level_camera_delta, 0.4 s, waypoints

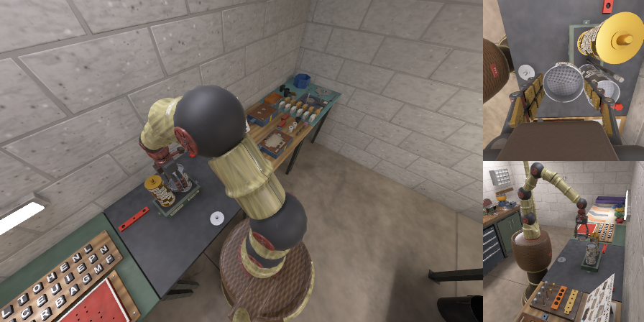R -314 681 408, 0 100 -1, -76 1 64, 79. Base. Camera 961, 0 79 62, 100 0 0

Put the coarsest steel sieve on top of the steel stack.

R479485579500500500490 B500500500
